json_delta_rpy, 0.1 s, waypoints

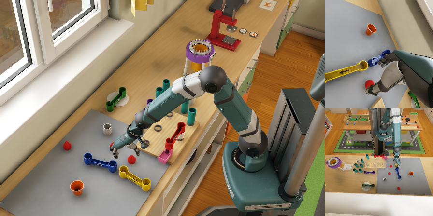R 547 -140 116, -21 -7 -98, 97 -12 -20, 78, tips 15 0 124, 21 94 125, 4 93 126. Base. Camera 586 1062 1573, -11 -71 -70, -99 10 5

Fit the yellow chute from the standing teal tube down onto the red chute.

{"arm": {"position": {"x": 3.8, "y": 9.8, "z": 2.4}, "rotation": {"roll": -1.8, "pitch": 3.0, "yaw": 7.1}, "thumb": {"thumb_x": 0.1, "thumb_y": 0.1, "thumb_z": 0.0}, "index": {"index_x": -0.1, "index_y": 0.2, "index_z": 0.0}, "middle": {"middle_x": 0.1, "middle_y": 0.0, "middle_z": -0.3}}, "base": {"forward": 0.5, "left": 0.0, "turn_left": 0.0}}
